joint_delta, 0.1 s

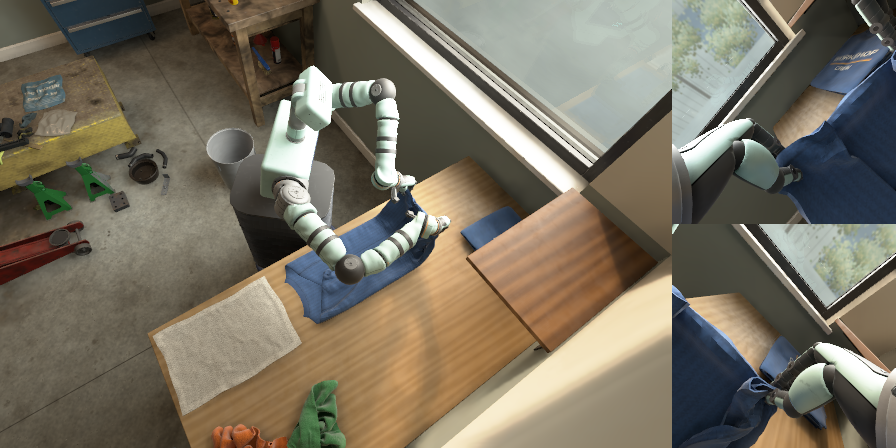R joints 82 67 -66 96 92 -51 31, 618 -177 174, 14 10 -99, 81 56 17, 0, tips 15 25 104, 18 38 104, 4 34 104. L joints 134 18 -111 96 -124 100 -75, 493 -25 175, 14 10 -99, -80 -57 -17, 1, tips 14 -25 104, 18 -39 105, 3 -38 105. Torso joints 206. Base. Camera 291 -851 1342, -4 48 -88, 99 13 3

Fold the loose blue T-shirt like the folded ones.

R498506501507499502501501t504541476i495474481m501489492 L503497501501501504501499t506457474i496528481m502515490 B494495500
